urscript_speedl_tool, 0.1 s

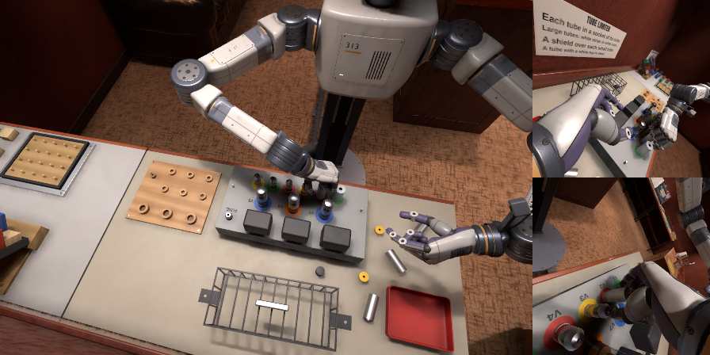R 134 749 364, 9 97 -23, 95 -2 31, 28, tips 15 17 124, 15 77 125, 6 42 76, -10 41 65, -22 39 59. L 272 608 202, -64 43 64, 71 2 70, 24, tips 15 -20 124, 15 -74 125, 6 -44 74, -10 -40 66, -21 -39 59. Base. Camera 854, -4 88 47, 100 4 0

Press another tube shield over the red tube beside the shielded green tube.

speedl(in_tool([-0.051, 0.002, -0.220, 0.00, 0.00, 0.00]), a=5) # right
rq_move(179) # right
set_thumb([0.000, 0.000, 0.000]) # right
set_index([0.000, 0.000, 0.000]) # right
set_middle([0.000, 0.000, 0.000]) # right
set_ring([0.000, 0.000, 0.000]) # right
set_little([0.000, 0.000, 0.000]) # right
speedl(in_tool([0.000, 0.000, 0.000, 0.00, 0.00, 0.00]), a=5) # left
rq_move(193) # left
set_thumb([0.000, 0.000, 0.000]) # left
set_index([0.000, 0.000, 0.000]) # left
set_middle([0.000, 0.000, 0.000]) # left
set_ring([0.000, 0.000, 0.000]) # left
set_little([0.000, 0.000, 0.000]) # left
set_base([0.000, 0.000, 0.00])
